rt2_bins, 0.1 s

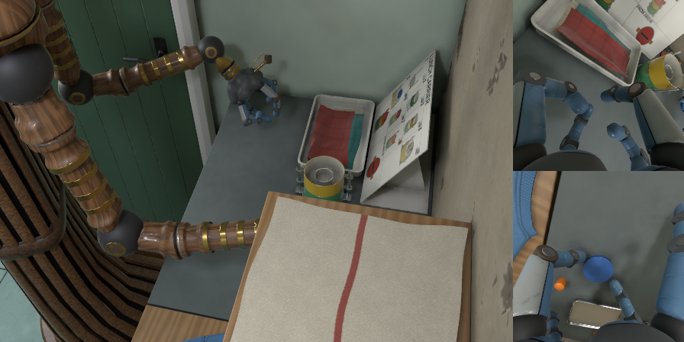R 554 -467 827, 1 0 -100, 76 65 0, 71, tips 0 -45 178, 146 0 157, 0 46 178, -146 0 157. L 651 114 906, 52 -42 -74, 53 -52 67, 26, tips 0 19 171, 34 0 132, 0 -27 179, -34 0 132. Base. Camera 323 -1169 2155, 13 65 -75, 96 -27 -6

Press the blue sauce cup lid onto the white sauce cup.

0 128 128 127 128 128 128 212 128 135 125 126 128 130 128 118 123 130 128 130 128 128 128 128 128 128 220 128 128 128 128 128 128 128 128 128 128 128 128 128 128 128
